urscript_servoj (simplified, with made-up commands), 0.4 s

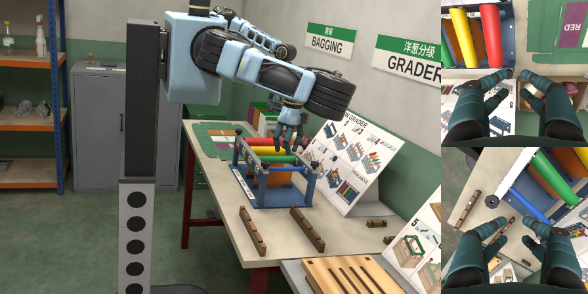R joints 77 40 -91 126 76 -88 44, 345 -92 209, 0 0 -100, 75 66 0, 25, tips 18 -20 131, 19 20 131, -19 20 131, -19 -20 131. L joints 113 61 -124 113 -82 72 136, 430 254 238, -2 -6 -100, 2 100 -6, 19, tips 19 17 131, 19 -18 131, -19 -18 131, -19 17 131. Torso joints 810. Base. Camera -127 -1169 620, 22 91 -35, 98 -20 10
right: servoj([1.3385, 0.7062, -1.5829, 2.1926, 1.3322, -1.5431, 0.7668])
right: rq_move(199)
right: set_thumb([0.018, -0.020, 0.131])
right: set_index([0.019, 0.020, 0.131])
right: set_middle([-0.019, 0.020, 0.131])
right: set_ring([-0.019, -0.020, 0.131])
left: servoj([1.9730, 1.0703, -2.1646, 1.9796, -1.4297, 1.2515, 2.3751])
left: rq_move(212)
left: set_thumb([0.019, 0.017, 0.131])
left: set_index([0.019, -0.018, 0.131])
left: set_middle([-0.019, -0.018, 0.131])
left: set_ring([-0.019, 0.017, 0.131])
set_torso([0.810])
set_base([0.000, 0.000, 0.0000])

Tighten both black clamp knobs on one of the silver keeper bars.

right: servoj([1.3923, 0.6789, -1.6097, 2.0995, 1.3727, -1.5147, -0.0866])
right: set_index([0.019, 0.021, 0.131])
right: set_middle([-0.019, 0.021, 0.131])
left: servoj([1.8121, 0.8970, -2.1726, 1.8769, -1.5427, 1.1346, 2.8167])
left: rq_move(213)
set_torso([0.811])
set_base([0.000, 0.000, -0.0003])
